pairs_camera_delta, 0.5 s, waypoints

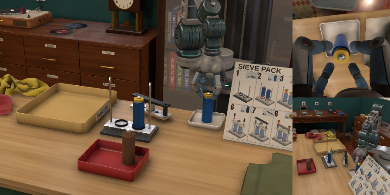R 251 -21 1702, -1 92 39, 33 37 -87, 56, tips 0 -38 157, 37 0 157, 0 37 157, -36 0 157. Base. Camera 777, 1 -92 -39

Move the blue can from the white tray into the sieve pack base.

position x=-1 y=+19 z=+8 rotation rx=+0.0 ry=+0.0 rz=+0.2 grip=+5 thumb thumb_x=+0 thumb_y=-2 thumb_z=+0 index index_x=+3 index_y=+0 index_z=+1 middle middle_x=+0 middle_y=+3 middle_z=+1 ring ring_x=-3 ring_y=+0 ring_z=+0 | base forward=+0 left=+0 turn_left=+0.0
